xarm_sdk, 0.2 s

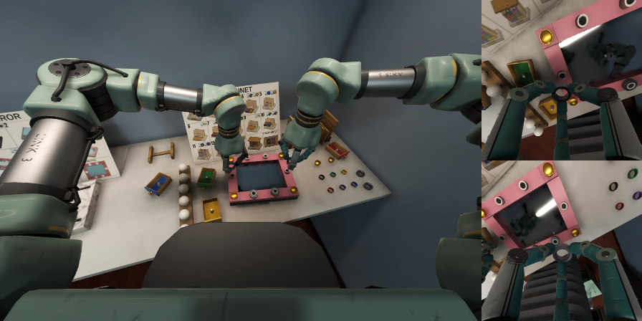R 430 -164 989, 0 0 -100, -76 -65 0, 26, tips 0 -20 147, 19 11 145, -18 11 146. L 463 33 925, 0 1 -100, 26 -97 -1, 27, tips 0 21 146, 19 -10 146, -19 -11 146. Base. Head 0 50. Camera 104 -2 1379, 64 0 -77, 0 -100 0
right.set_servo_cartesian([429.5, -164.1, 988.8, 179.9, 0.2, -49.5])
right.set_gripper_position(158)
right.move_thumb(0.0, -20.2, 146.5)
right.move_index(19.4, 10.7, 145.3)
right.move_middle(-18.4, 10.8, 146.0)
left.set_servo_cartesian([463.2, 33.1, 924.9, -179.6, -0.1, 15.0])
left.set_gripper_position(160)
left.move_thumb(0.0, 20.9, 146.1)
left.move_index(18.9, -10.1, 146.2)
left.move_middle(-19.2, -10.6, 146.3)
base.move(0.0, 0.0, 0.0)
head.move(-0.1, 50.0)

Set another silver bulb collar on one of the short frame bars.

right.set_servo_cartesian([429.4, -164.0, 988.9, 179.9, 0.1, -49.5])
right.set_gripper_position(71)
right.move_thumb(0.0, -13.5, 143.9)
right.move_index(12.4, 6.1, 142.0)
right.move_middle(-10.6, 6.1, 142.7)
left.set_servo_cartesian([462.2, 29.6, 909.6, -179.9, -0.1, 15.0])
left.set_gripper_position(71)
left.move_thumb(0.0, 15.3, 144.0)
left.move_index(11.6, -5.6, 143.2)
left.move_middle(-11.6, -5.9, 143.2)
base.move(0.0, -0.1, 0.0)
head.move(-0.2, 50.0)
